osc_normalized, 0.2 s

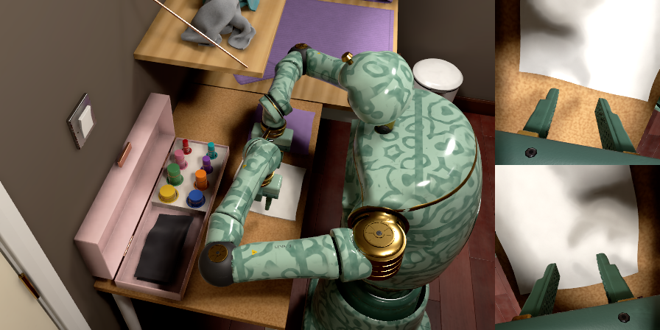R 396 -124 62, 2 8 -100, 100 -1 2, 46. L 397 27 60, 2 -5 -100, -100 1 -2, 46. Base. Camera 275 775 1113, 13 -63 -76, -98 -22 2

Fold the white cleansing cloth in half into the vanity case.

[-0.029, -0.116, -0.022, -0.001, 0.017, 0.000, 0.16, -0.029, -0.112, -0.022, 0.000, 0.007, -0.006, 0.17, 0.000, 0.000, 0.000]
